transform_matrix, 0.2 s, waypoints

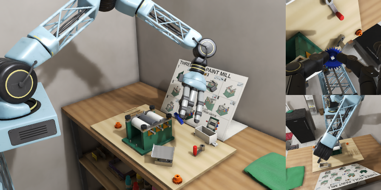R 658 -118 175, -51 -21 -84, -28 -88 39, 14, tips 0 -21 175, 30 94 176, 0 16 177, -30 95 176. Base. Camera 84 -971 720, 39 83 -41, 89 -45 -6
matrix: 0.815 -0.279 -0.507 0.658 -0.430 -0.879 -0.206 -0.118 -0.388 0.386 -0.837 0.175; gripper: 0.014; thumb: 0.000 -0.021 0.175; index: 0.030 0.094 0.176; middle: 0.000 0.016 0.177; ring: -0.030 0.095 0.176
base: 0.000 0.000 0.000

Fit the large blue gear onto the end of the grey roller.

matrix: 0.557 -0.516 -0.650 0.644 -0.657 -0.753 0.036 -0.121 -0.508 0.407 -0.759 0.170; gripper: 0.000; thumb: 0.000 -0.001 0.166; middle: 0.000 -0.011 0.165
